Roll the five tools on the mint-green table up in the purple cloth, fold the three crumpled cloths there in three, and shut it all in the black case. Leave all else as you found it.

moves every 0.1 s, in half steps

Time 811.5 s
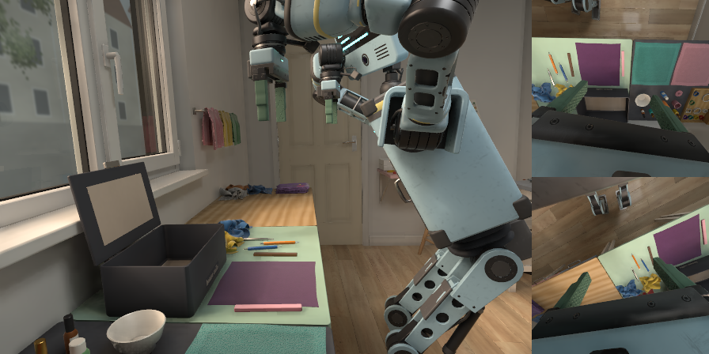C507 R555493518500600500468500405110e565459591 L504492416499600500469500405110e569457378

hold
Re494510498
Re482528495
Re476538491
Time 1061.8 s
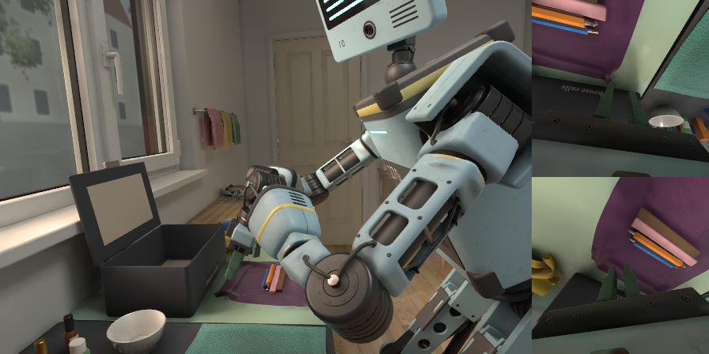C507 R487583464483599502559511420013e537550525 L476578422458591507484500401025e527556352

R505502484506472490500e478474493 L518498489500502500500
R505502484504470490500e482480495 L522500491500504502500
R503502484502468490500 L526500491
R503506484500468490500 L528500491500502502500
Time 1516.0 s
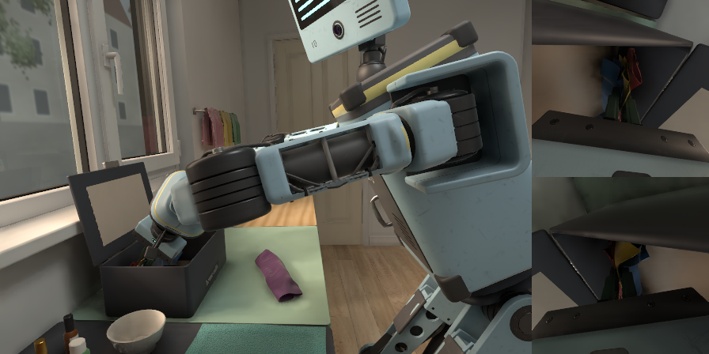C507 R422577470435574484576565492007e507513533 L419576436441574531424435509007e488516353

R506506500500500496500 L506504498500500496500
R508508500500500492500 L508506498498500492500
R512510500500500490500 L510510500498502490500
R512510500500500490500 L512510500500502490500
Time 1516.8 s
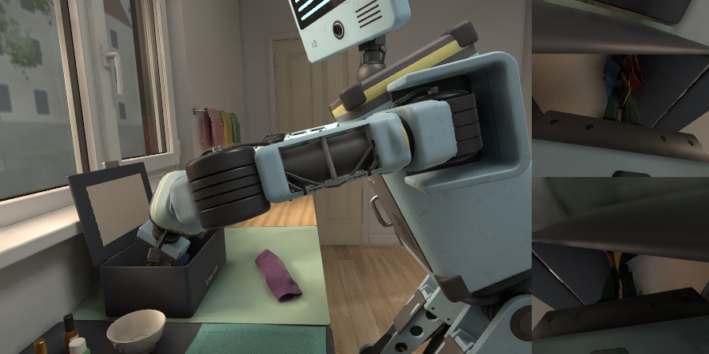C507 R427581469446582482584553491007e507513533 L424580435452582530416447511007e488516354

R516512499499500486500e498492496 L516510497499500486500
R516512497499500486500 L514512495497500486500
R514510499499500486500 L514512497497500484500
R514514499497500484500 L514514497497500482500
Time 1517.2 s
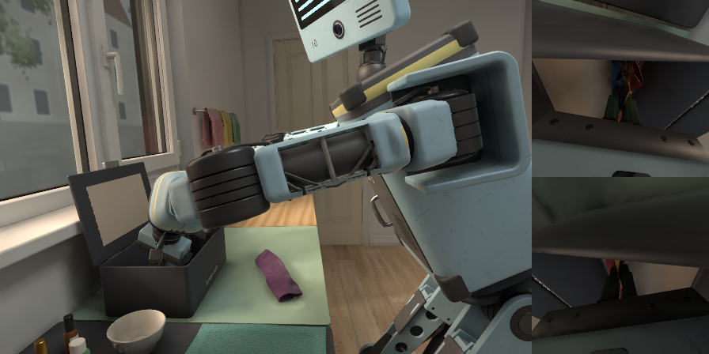C507 R430584469455587482589544491007e506512532 L427583435461588529410457511007e487516355

R514514499497500482500 L514512497497500482500
R514512499499500482500 L514512497499500484500
R512510500499500486500 L512510498499500486500
R508508500500500490500 L508508500498500490500
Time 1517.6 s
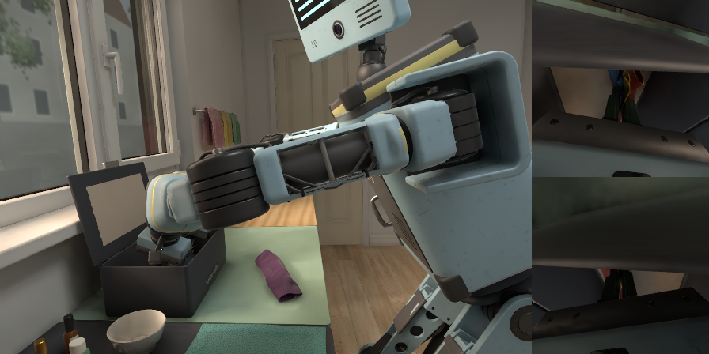C507 R433586468464591480593534490007e506514530 L429585434470591528407466512007e487517356

R506506500500500492500 L504504500498500492500
L502502500
hold
hold
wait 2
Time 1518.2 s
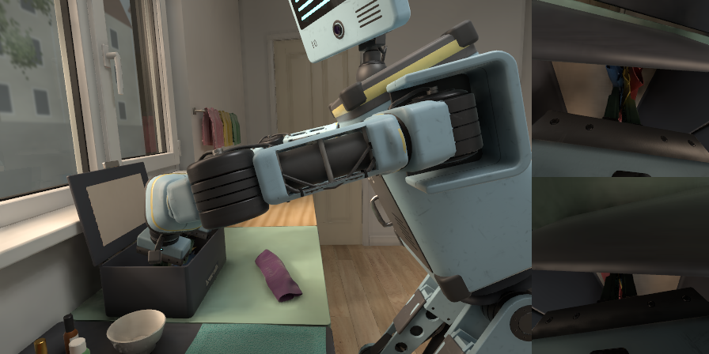C507 R434586468467592480594531490007e506514529 L430585435473592527406469512007e487517357

hold
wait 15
R500502500500500500517 L500500500500500500517
hold
hold
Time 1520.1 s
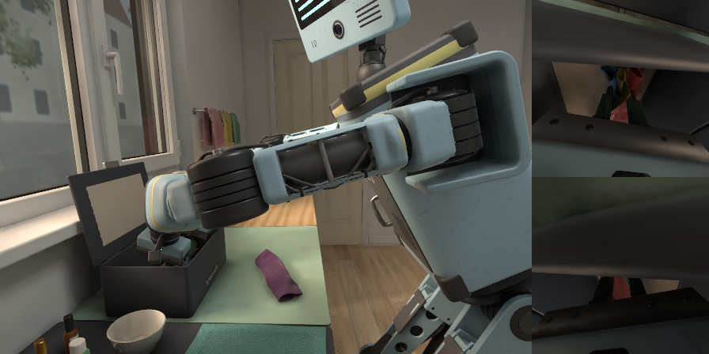C507 R434587468467592480594531490024e506514529 L430585435473592527406469512024e487517357

R500498500
hold
hold
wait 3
R502500500500500496500 L504500500500500496500
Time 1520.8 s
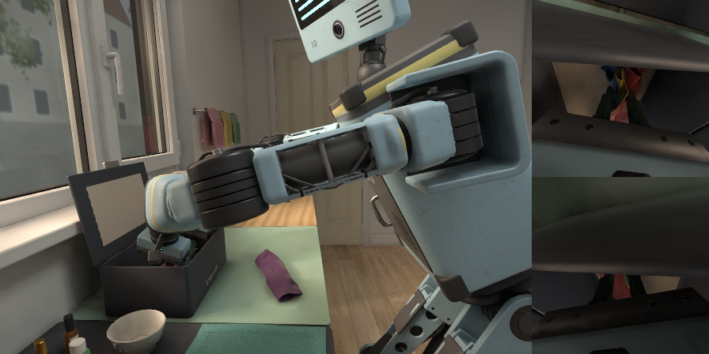C507 R434587468467592480594531490024e506514529 L430585435473592527406469512024e487517357

R506500500498500492500 L506500500500500492500
R510498500498500488500 L508500498500498488500
R512498500499502484503 L512498498497498484503
R514496499499502482500 L514496499497500484500e496490512
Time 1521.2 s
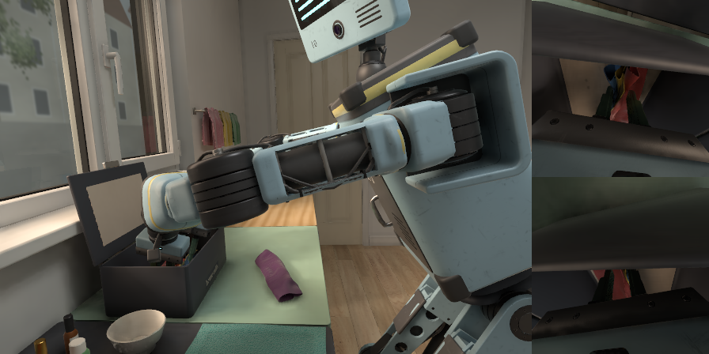C507 R435586468475595479597523489027e505514528 L432585434481595526403478511026e487517359

R514492497497500482500 L514492499499500484500
R514490499497500484500 L514490497499500484500
R516488497497500486500 L514488499499500484500
R514484497499500486500 L512484500497500486500
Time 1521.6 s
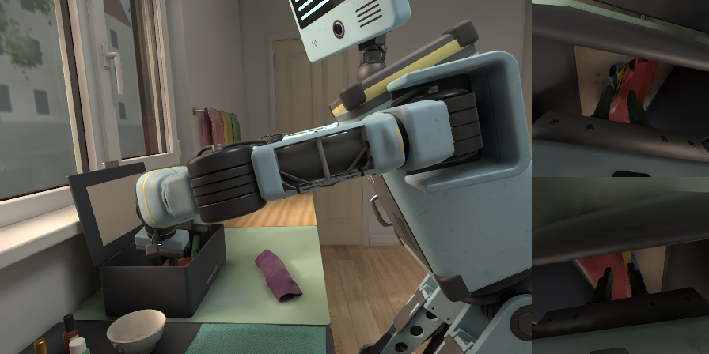C507 R439584468486596477599511489027e505514527 L435583434492596526401489511027e486515360

R512482500500500488500 L512482500498500488500
R510484500498500490500 L510482498500500490500
R510484500498500492500 L510482500500500490500
R508482500500500492500 L508482500500500492500
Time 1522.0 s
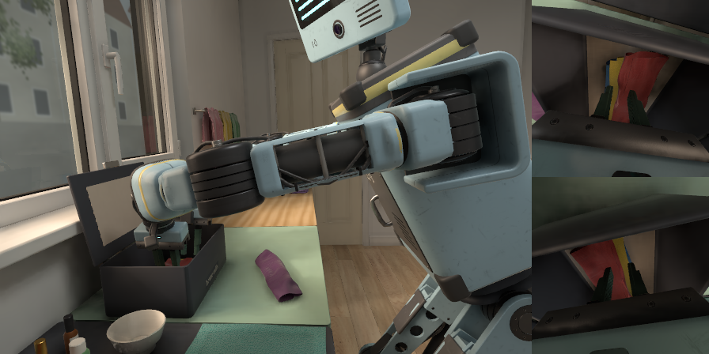C507 R441581468494597476599503489027e504512527 L437580434500597525401497511027e486514361

R506482498500500494500e496484498 L508484500498500494500
R506484498500500494500 L506484498498500496500
R506482500 L506482500500500496500
R504482500500500496500 L504480500500500496500
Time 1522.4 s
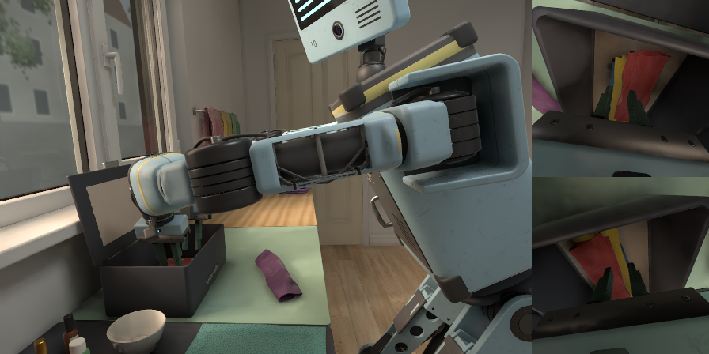C507 R442577467498597476599499489027e504510527 L439576434504597524401501511027e485512361

R504486500500500496500 L504486500500500496500
R502490500500500496500 L500490500500500496500
R500494500 L500494500
R500496500
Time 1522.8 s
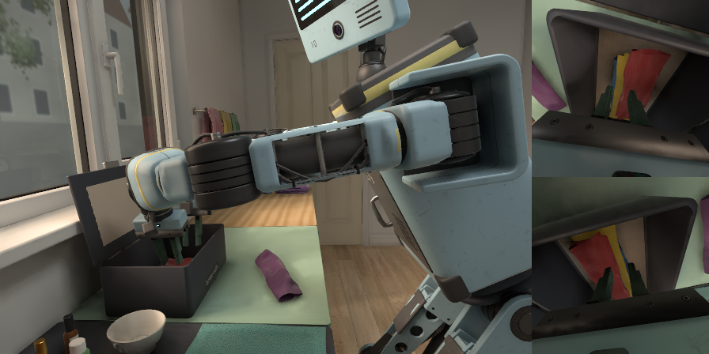C507 R443574467500597476599497489027e504509526 L439573434506597524401504511027e485511362

hold
hold
hold
R500484500 L500484498
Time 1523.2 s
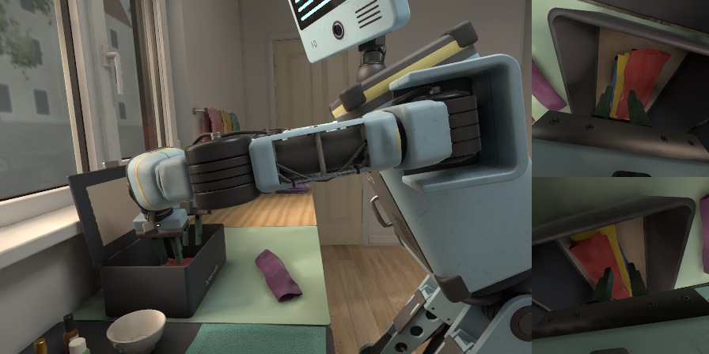C507 R443574467500597476599497489027e504509526 L439573434506597524401504511027e485511362

R502464500 L502466498498500500500e498476498
R502442500502500500500 L504446500e498464496
R506434500504500498503 L508438502496502500503
R510438500 L512442500
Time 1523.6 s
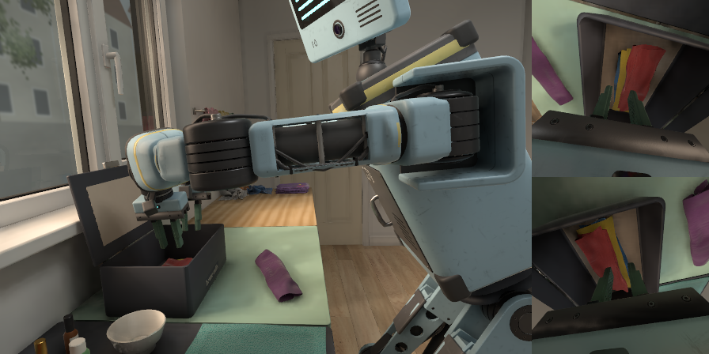C507 R444561467501597478599496489030e504503527 L440561434506597522401504512030e485505361

R514450499504500500511 L516452499496500500509
R520466499504496500500 L524468497496494500500
R530480499504490500509 L534482497496490500509
R548490498504486498500e509484522 L550490498496488500500
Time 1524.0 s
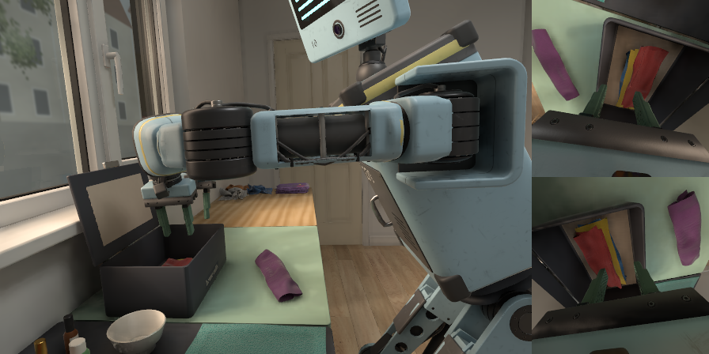C507 R449555467502598480600497493047e505498530 L446555433505598519400503507047e485501358

R560492498504486500509 L566492500496488500509e507484468
R568492500504486500500 L578494499496486500500e507482470
R570494501504486500507 L580494499496486498507
R566496500504486500500 L576498499496488498500
